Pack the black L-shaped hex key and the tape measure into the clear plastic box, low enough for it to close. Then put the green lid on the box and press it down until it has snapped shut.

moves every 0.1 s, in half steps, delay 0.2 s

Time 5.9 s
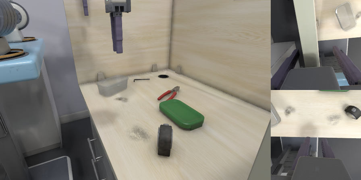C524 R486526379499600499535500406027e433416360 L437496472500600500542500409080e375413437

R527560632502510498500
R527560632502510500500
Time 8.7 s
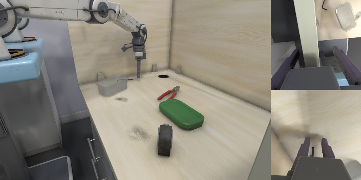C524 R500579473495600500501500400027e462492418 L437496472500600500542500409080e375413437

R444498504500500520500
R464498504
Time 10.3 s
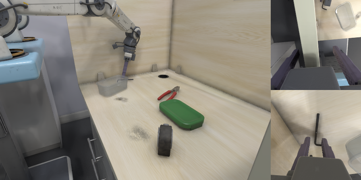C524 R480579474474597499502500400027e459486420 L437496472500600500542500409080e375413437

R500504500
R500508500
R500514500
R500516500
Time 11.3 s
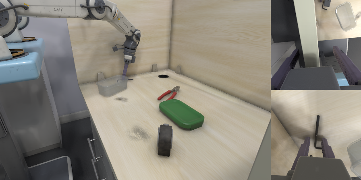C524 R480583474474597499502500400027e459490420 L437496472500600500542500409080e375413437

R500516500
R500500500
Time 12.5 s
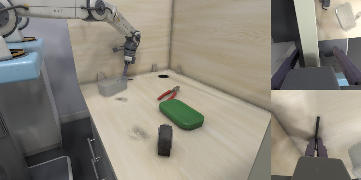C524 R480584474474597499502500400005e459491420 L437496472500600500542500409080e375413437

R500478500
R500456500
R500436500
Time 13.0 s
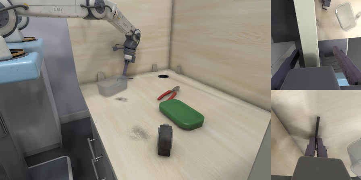C524 R480580474474597499502500400005e459486420 L437496472500600500542500409080e375413437

R498450498
R498470500
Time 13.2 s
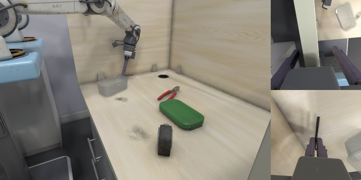C524 R480572474474597499502500400005e458481419 L437496472500600500542500409080e375413437

R500486500
hold
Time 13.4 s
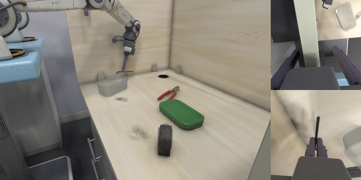C524 R480570474474597499502500400005e458479419 L437496472500600500542500409080e375413437

hold
hold
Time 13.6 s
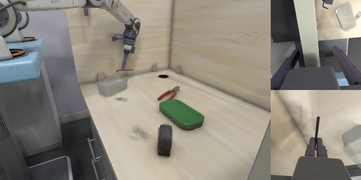C524 R480569474474597499502500400005e458479419 L437496472500600500542500409080e375413437

R496480490500496500500
R490462476500490500500
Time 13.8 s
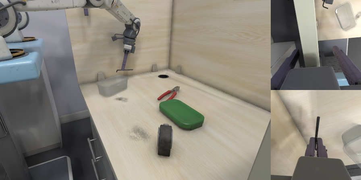C524 R480569474474597499502500400005e458479419 L437496472500600500542500409080e375413437

R478450446500476500500
R469454414500464500500
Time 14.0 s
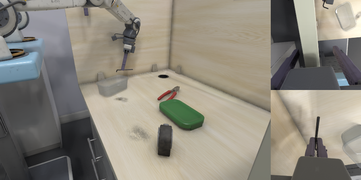C524 R479565472474597498505500400005e458476418 L437496472500600500542500409080e375413437

R459462392500454500500
R455470382500450500500
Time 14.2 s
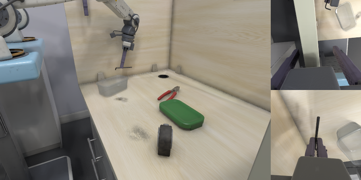C524 R477562467475597497513500401005e456467416 L437496472500600500542500409080e375413437

R455478380498448502500
R455486382498448502500
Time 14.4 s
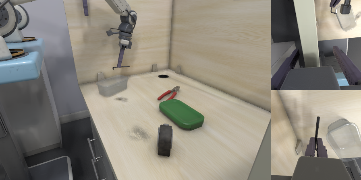C524 R473559456476597493530501404005e454457412 L437496472500600500542500409080e375413437

R459504392498448502500
R465528406500448500500
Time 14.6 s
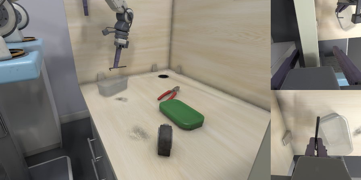C524 R471558449476597490540500408005e452450409 L437496472500600500542500409080e375413437

R476566432500450500500
R486598458500452500500
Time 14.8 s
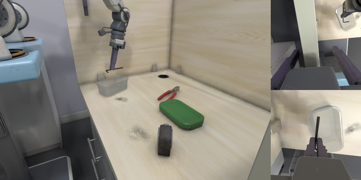C524 R467561439478597486556501417005e451447406 L437496472500600500542500409080e375413437

R494610478498458500500
R498602490500468500500
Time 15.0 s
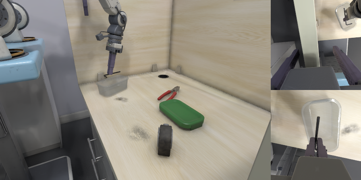C524 R466567436480597484564501423005e452449408 L437496472500600500542500409080e375413437

R500578496500480500500
R500554498
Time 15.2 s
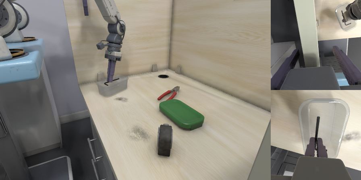C524 R466575435481596481571500430005e453455411 L437496472500600500542500409080e375413437

R500530500
R500514500500498500511
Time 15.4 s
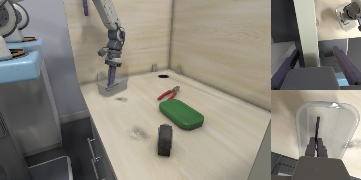C524 R466581435482596481574500433005e454458413 L437496472500600500542500409080e375413437

hold
hold
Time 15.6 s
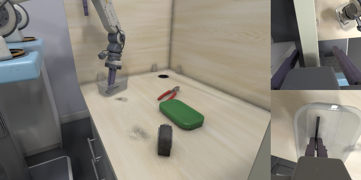C524 R466582435482596481575501433005e454460413 L437496472500600500542500409080e375413437

hold
hold
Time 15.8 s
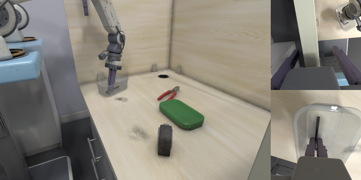C524 R466582435482596481575501434005e454460414 L437496472500600500542500409080e375413437

hold
hold
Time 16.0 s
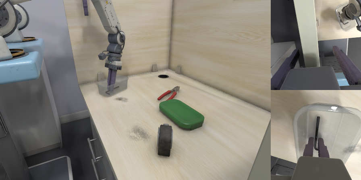C524 R466582435482596481575501434016e454460414 L437496472500600500542500409080e375413437

hold
R498476500500508502500
R498450500498514504500
R500414494498526508500
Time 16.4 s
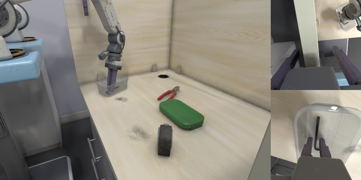C524 R466582435482596481575501433016e454459413 L437496472500600500542500409080e375413437

R508392480496532510500
R526400450496536512500
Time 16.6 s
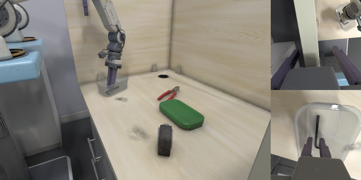C524 R466578435480596481572501430016e454456411 L437496472500600500542500409080e375413437

R544424420496534512500
R559456396496530510500
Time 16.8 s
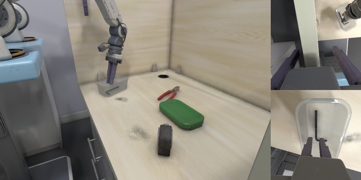C524 R467567432475595483563503422016e455450406 L437496472500600500542500409080e375413437

R567476382498526510540
R571490376498524508540
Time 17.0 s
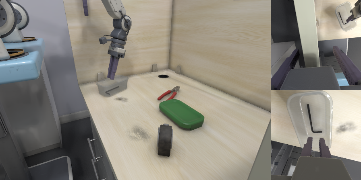C524 R471563427471594484557504418016e458446400 L437496472500600500542500409080e375413437

R573496374498522508540
R573498374496522508524
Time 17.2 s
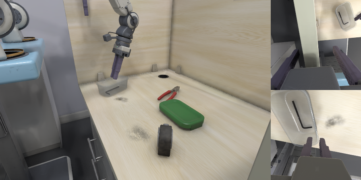C524 R476562417468594486551505414046e463445394 L437496472500600500542500409080e375413437

R573498374496522508500
R573498374496522506500
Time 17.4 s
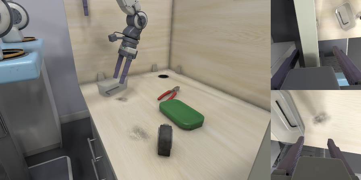C524 R482561407465593488545505411076e468445388 L437496472500600500542500409080e375413437

R573498376498520506500
R573498376498520506500
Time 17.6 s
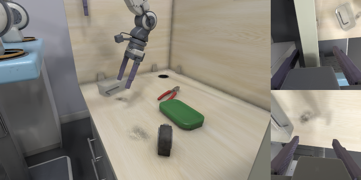C524 R490561395461592490538505408080e472446381 L437496472500600500542500409080e375413437

R573498374496520506500
R573498374496522508500
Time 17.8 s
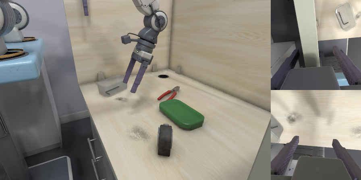C524 R496561385459591492532506406080e476448374 L437496472500600500542500409080e375413437

R573498374496522508500
R573498374498522508500
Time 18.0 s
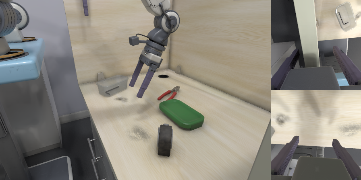C524 R502561375457590493526505404080e480451368 L437496472500600500542500409080e375413437

R573498374498522506500
R573498374496522506500
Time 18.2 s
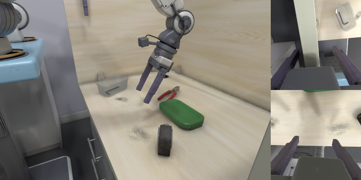C524 R506561368455589495522505403080e483455361 L437496472500600500542500409080e375413437

R573498376496522506500
R569504380496526508500
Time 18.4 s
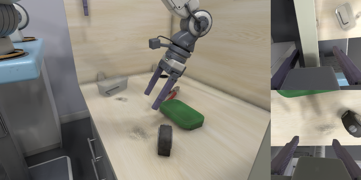C524 R512560358453588497515505401080e486459355 L437496472500600500542500409080e375413437

R563512388496530510500
R540524418496538512500
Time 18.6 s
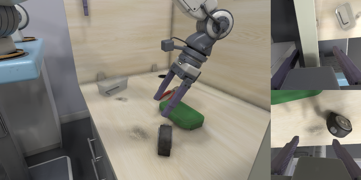C524 R519560348451587500509505401080e489466348 L437496472500600500542500409080e375413437

R516534452496540514500
R500536480496538512500
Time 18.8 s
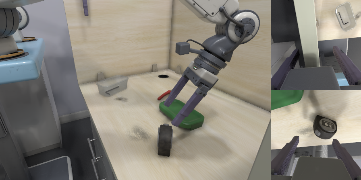C524 R524561339448586503500504400080e492476343 L437496472500600500542500409080e375413437

R494532494496530510500
R494520500
